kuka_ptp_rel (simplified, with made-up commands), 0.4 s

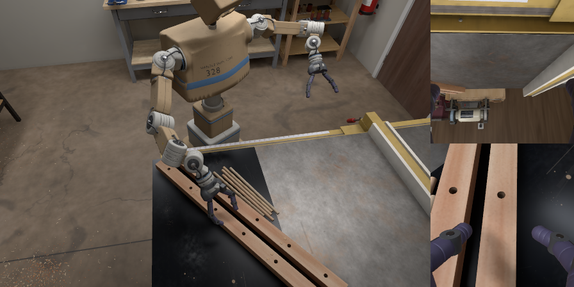R joints 63 37 -21 51 -62 -36 144, 651 -429 87, 67 9 -74, 16 -99 2, 62, tips 0 -40 146, 0 39 147. L joints 59 67 -37 125 -69 -19 20, 479 303 167, 69 -32 -64, 42 91 0, 126, tips 0 75 146, 0 -74 147. Torso joints 492. Base. Camera 991 -732 987, -53 40 -75, 62 79 -2

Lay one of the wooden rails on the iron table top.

R: PTP_REL {A1 0.00, A2 -0.58, A3 0.01, A4 -0.45, A5 0.37, A6 -0.52, A7 0.75}
R: GRIP(62.2)
L: PTP_REL {A1 -0.01, A2 -0.02, A3 0.00, A4 -0.05, A5 0.01, A6 0.01, A7 -0.05}
